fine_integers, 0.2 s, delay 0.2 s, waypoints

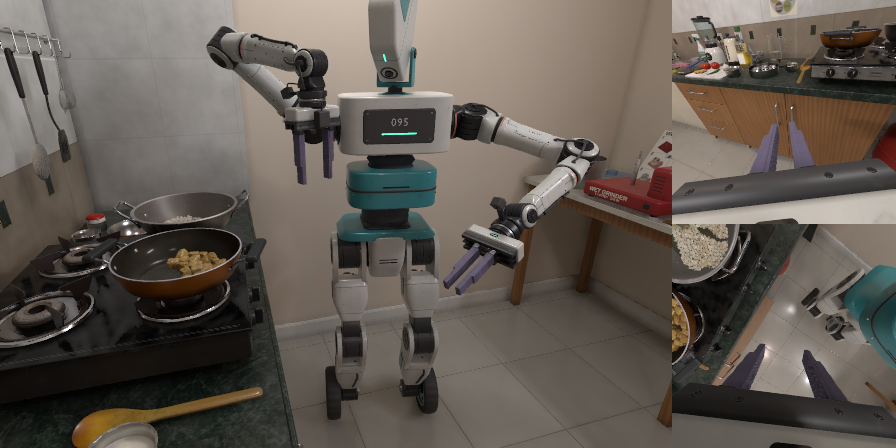R 309 -241 302, 0 0 -100, -60 80 0, 70. L 529 53 105, 51 -76 -41, -82 -57 5, 20. Base. Camera 1266 -247 545, -93 5 -36, 6 100 -2
30904,-24086,30213,-9916,29796,43,6957,52899,5300,10530,20214,-10071,12708,2000,0,0,0

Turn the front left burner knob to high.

30858,-24294,30211,-9890,29724,42,6957,52893,5048,10568,20210,-10109,12677,2000,2,-4,-1790
